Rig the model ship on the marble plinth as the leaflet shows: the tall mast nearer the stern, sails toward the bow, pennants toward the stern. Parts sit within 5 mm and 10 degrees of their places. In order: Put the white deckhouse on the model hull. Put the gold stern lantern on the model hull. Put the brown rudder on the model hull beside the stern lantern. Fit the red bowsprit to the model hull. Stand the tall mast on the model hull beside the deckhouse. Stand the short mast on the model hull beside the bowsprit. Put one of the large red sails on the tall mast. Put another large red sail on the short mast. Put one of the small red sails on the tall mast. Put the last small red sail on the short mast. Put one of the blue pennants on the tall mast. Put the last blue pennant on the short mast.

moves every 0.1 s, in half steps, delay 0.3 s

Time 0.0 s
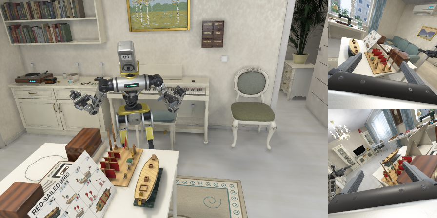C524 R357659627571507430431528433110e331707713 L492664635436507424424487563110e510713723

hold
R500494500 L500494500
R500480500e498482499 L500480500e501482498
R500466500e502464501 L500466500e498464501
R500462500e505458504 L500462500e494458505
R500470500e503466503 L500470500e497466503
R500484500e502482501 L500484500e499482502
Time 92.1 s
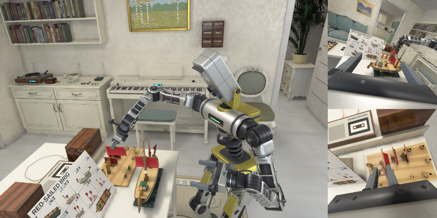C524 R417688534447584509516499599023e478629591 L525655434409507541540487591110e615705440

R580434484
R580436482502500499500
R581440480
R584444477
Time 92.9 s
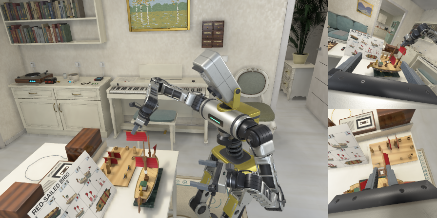C524 R454659526448584511515497599023e483612593 L525655434409507541540487591110e615705440

R522504490
hold
hold
hold
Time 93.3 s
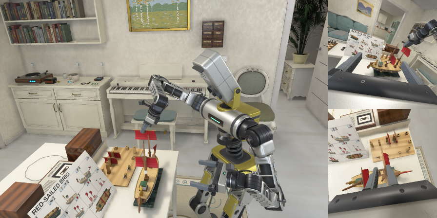C524 R464657523448585512516495599023e483609588 L525656433409507541540487591110e615705440

hold
R514502494498500501500
R526504489
R526508489
R517512492
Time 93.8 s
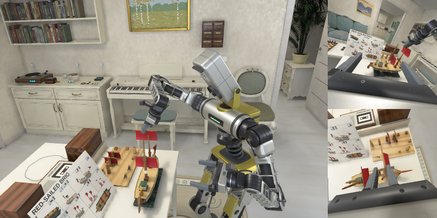C524 R466657522448585512516496599023e483608587 L525655434409507541540487591110e615705440

R507518496498500499500
R502524499
R500536500
R500548500
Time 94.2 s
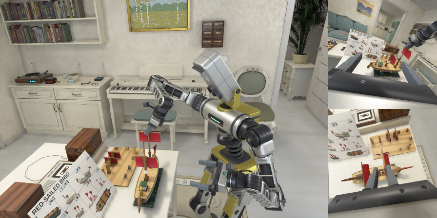C524 R470660520448585511516497599023e482609585 L525655433409507541540487591110e615705440

R500556500
R500558500
R500558500e492520491
R500556500e493518490
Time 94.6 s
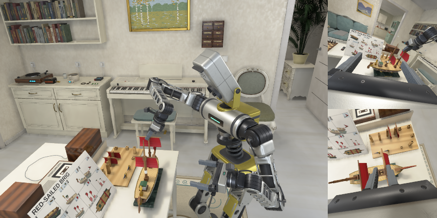C524 R470670520448585511516497599023e480613584 L525655434409507541540487591110e615705440

R500556500
R500552500
R502540501
R502526501
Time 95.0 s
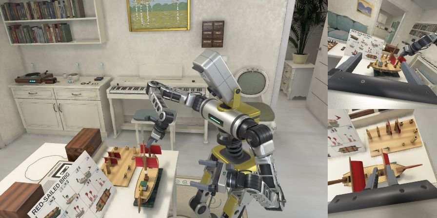C524 R470681520448585511516497599023e478617582 L525655433409507541540487591110e615705440

R500514500
hold
hold
R500502500500500500517
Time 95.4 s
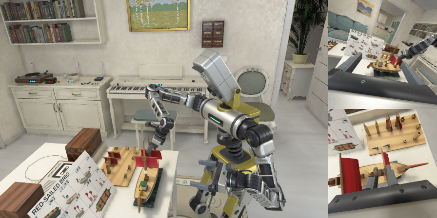C524 R470689520448585511516498599023e477621580 L525655434409507541540487591110e615705440

hold
hold
hold
hold
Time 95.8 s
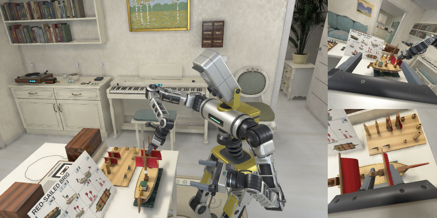C524 R470689520448585511516498599040e477622580 L525655434409507541540487591110e615705440

hold
R506478500
R515452498
R524428495
R531412494e515450498
R534402497e521442500
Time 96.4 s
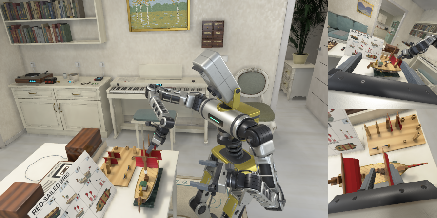C524 R471686520448585510516498599040e477621580 L525655434409507541540487591110e615705440

R531400501e524442505
R519404506500500500500e531438515
R506416514e531450528
R484442525498500499500e522482538
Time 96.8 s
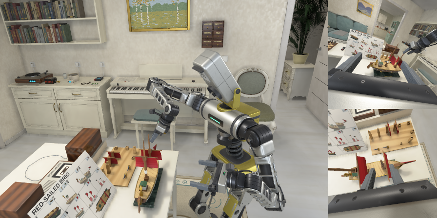C524 R477666519448585510516498599040e480611581 L525656433409507541540487591110e615705440

R462470531498500499495
R437502538
R421528542
R414548539498500501500
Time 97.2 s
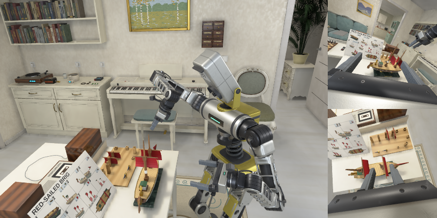C524 R477650523448585509516499599040e486602587 L525655433409507541540487591110e615705440

R415558536
R418564532
R418566530e501536525
R418568530e501532519
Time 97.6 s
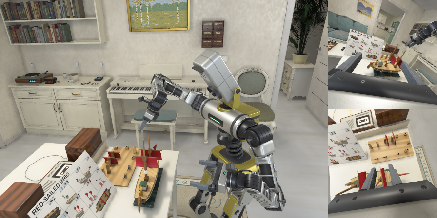C524 R460657532448585508516500599035e486610598 L525655434409507541540487591110e615705440

R421568529498500501500e499532512
R423572530
R423574528
R423574528498500501500
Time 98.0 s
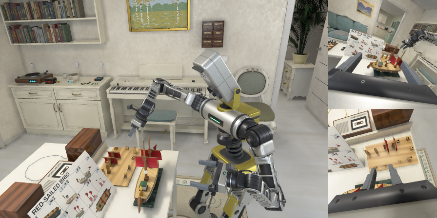C524 R440673539448585508516500599035e486621605 L525655434409507541540487591110e615705440

R426576526
R428578525498500501500
R429580523
R436580519e482524470
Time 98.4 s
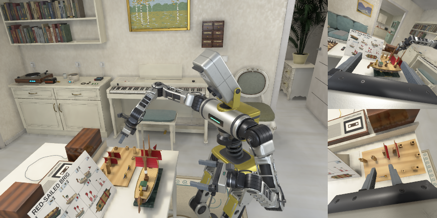C524 R425687545448585507516501599035e485626605 L525655433409507541539487591110e615705440

R444578513
R458562507
R474546503
R488524499
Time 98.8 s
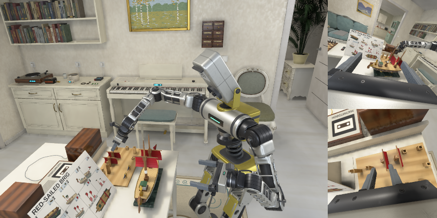C524 R410705550448585507516502599035e482632600 L525655434409507541539487591110e615705440

hold
hold
hold
hold
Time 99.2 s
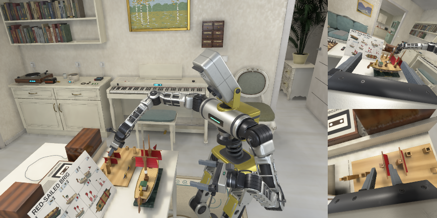C524 R405713550448585507516502599035e479637595 L525655434409507541539487591110e615705440

R491514502
R482526503502500501500
R480532503
R480530503502500501500
R482526503
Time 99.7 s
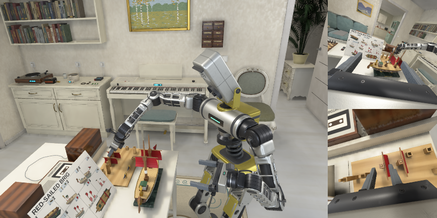C524 R403716551447585507516502599035e479638593 L525655434409507541540487591110e615705440

R487520500
R494512500
hold
hold
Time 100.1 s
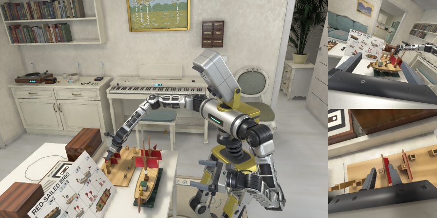C524 R400721551447585508516501599035e477641590 L525655433409507541539487591110e615705440

R500500500500500500465
hold
hold
hold
hold
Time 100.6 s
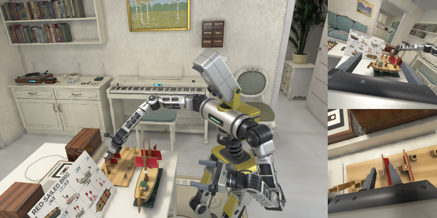C524 R399722551447585508516501599030e477642589 L525655434409507541540487591110e615705440

hold
R500482500
R500464500
R504448499
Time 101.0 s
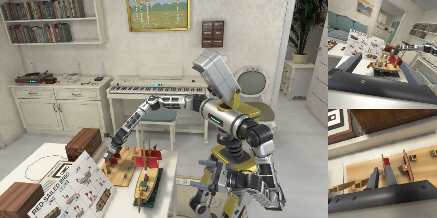C524 R399722551447585508516501599020e477642589 L525655433409507541540487591110e615705440

R511440497502500499500
R521426494e507458519
R534416485504500499500
R545416474
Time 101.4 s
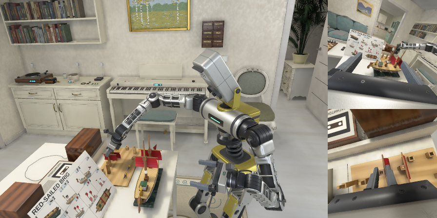C524 R400714551447585508516501599020e478639591 L525655434409507541540487591110e615705440

R550422458502500499500
R551428448
R552432442
R555434439501500498500e498466479
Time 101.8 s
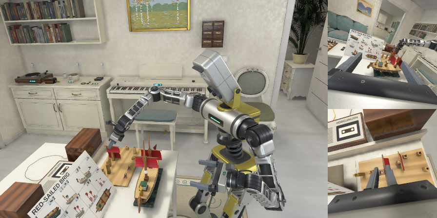C524 R408696546447584510516499599020e480630596 L525655434409507541540487591110e615705440

R556436437e496462470
R554438437e497462466
R554438437
R558438438
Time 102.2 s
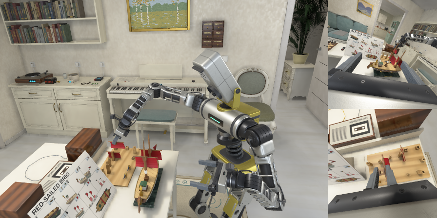C524 R420681534448585510516498599020e480623594 L525655434409507541540487591110e615705440

R558438438502500499500
R558440438
R560442438
R562444439
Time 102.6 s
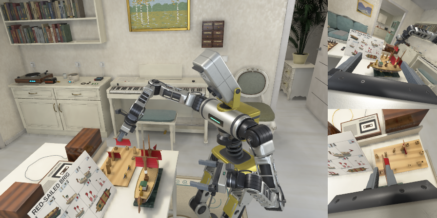C524 R432667520448585510516498599020e480615586 L525655434409507541540487591110e615705440

R564450439502500501500e512460443
R567460442
R566472446
R554488459501500498500
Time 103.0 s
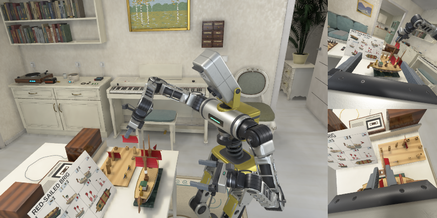C524 R446654507448585511516497599020e480608575 L525655434409507541540487591110e615705440

R538500476
R520504489
hold
R500500500
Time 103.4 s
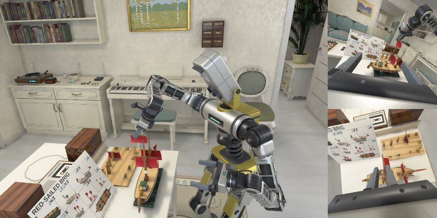C524 R460649496448585512516495599020e483602562 L525655433409507541540487591110e615705440

hold
hold
R516502496495500503500
R529504494491500504500
R526508495493500502500
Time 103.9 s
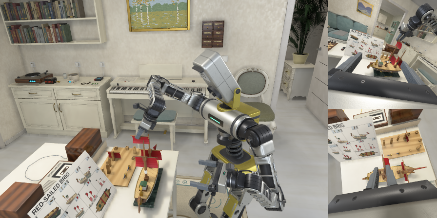C524 R461650496448585512516495599020e483602562 L525655433409507541540487591110e615705440

R515516498496500501500
R507524498
R501528496
R498538491504500499500
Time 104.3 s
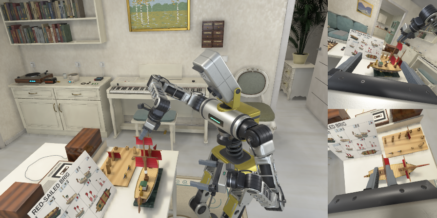C524 R465651495447584508516500599020e483602562 L525655434409507541540487591110e615705440

R498548487507500498500
R499542489504500499500
R499530496502500501500
R500516500
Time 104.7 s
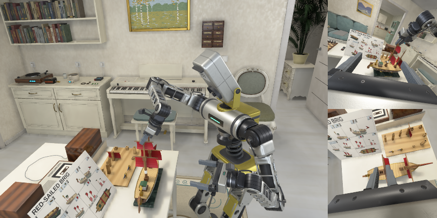C524 R466660493447584510516498599020e482605559 L525655434409507541539487591110e615705440

hold
hold
R500502500500500500517
hold
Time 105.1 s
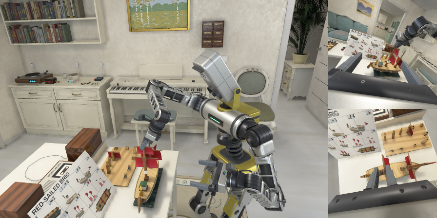C524 R466664493447584511516498599020e481607557 L525655434409507541540487591110e615705440

hold
hold
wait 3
R500498500
hold
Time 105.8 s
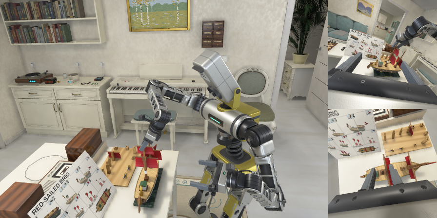C524 R466664493447584511516498599037e481607557 L525656434409507541540487591110e615705440

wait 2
R506478500
R515454500
R520434504
R519428514e518462518
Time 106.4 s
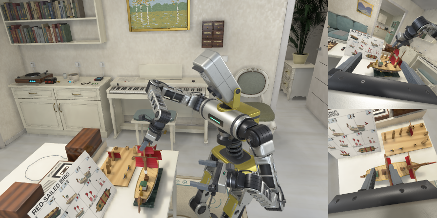C524 R466664493447584511516497599037e481607557 L525655434409507541540487591110e615705440

R504444537
R486468561
R466494580
R455514591
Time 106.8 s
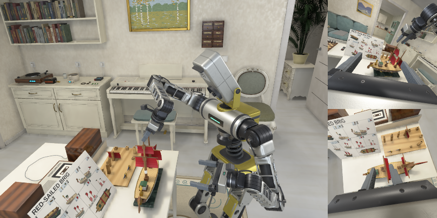C524 R469649495447584510516498599037e484601559 L525655433409507541540487591110e615705440

R448530591498500499500
R446540586
R443550581e508538581
R441554574
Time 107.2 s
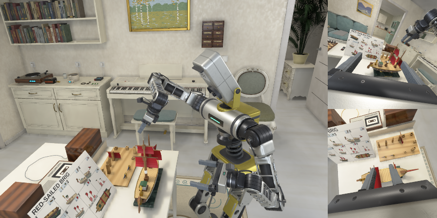C524 R461649513447584510516498599037e484602577 L525655433409507541540487591110e615705440

R440558570
R439566566498500499500
R439570559
R438570555498500501500
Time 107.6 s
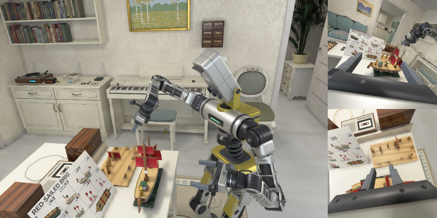C524 R448660530447584509516499599037e484611595 L525655433409507541540487591110e615705440

R438572555
R440572555
R440574555498500501500
R440574555e506524514
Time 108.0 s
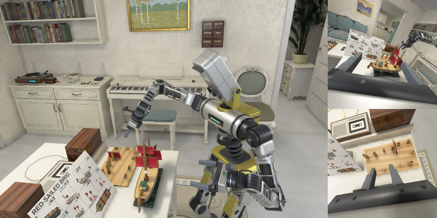C524 R435676543447585508515500599037e487622606 L525655433409507541540487591110e615705440

R440574555498500499500e502518507
R443574552
R447576547498500501500
R450574537
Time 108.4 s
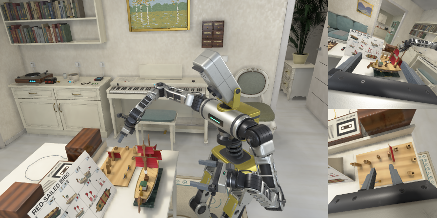C524 R421692555447585507515501599037e488629611 L525655434409507541540487591110e615705440

R462560522
R475542507
R487520500
R496506499
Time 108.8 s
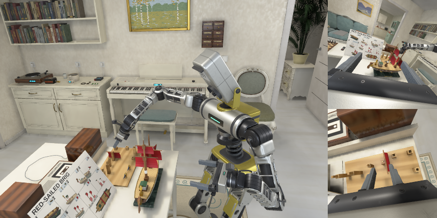C524 R409710565447585506515502599037e486635609 L525655434409507541539487591110e615705440

hold
hold
hold
hold
R489512501
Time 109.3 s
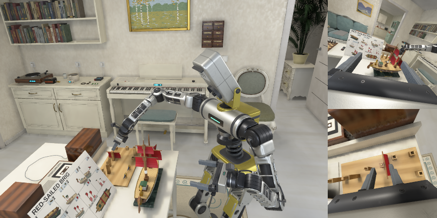C524 R408713566447585506515503599037e485636607 L525655434409507541540487591110e615705440

R480526503502502499500
R479534502504502499500
R480532503
R482526503
R487520502e490506483
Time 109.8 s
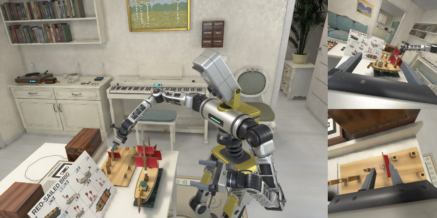C524 R406716566448585507516502599037e484637605 L525655434409507541540487591110e615705440

R494512500e493500488
hold
R500500500
R499502502500500500463
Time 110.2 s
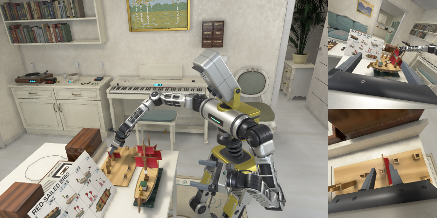C524 R402722566448585508516501599037e481640599 L525656434409507541539487591110e615705440

hold
hold
hold
hold
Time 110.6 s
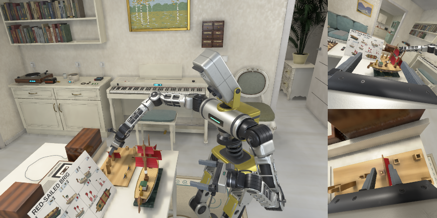C524 R402722566447585508516501599020e481640599 L525655434409507541540487591110e615705440

hold
R500482500
R502464499
R506448500
R513440498501500498500
R528428496
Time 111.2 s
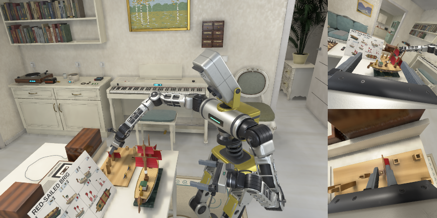C524 R402720566447585508516501599020e482638601 L525656434409507541540487591110e615705440

R544420492502500499500
R555418483
R561422470502500499500e520472525
R564430458e514472515
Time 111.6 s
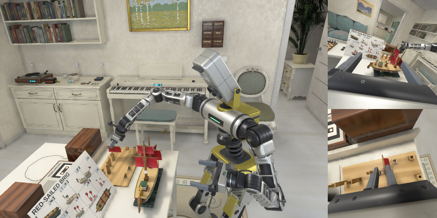C524 R406705566448585508516500599020e486633608 L525655433409507541540487591110e615705440

R566434453
R566436451502500499500
R568436447
R567438442
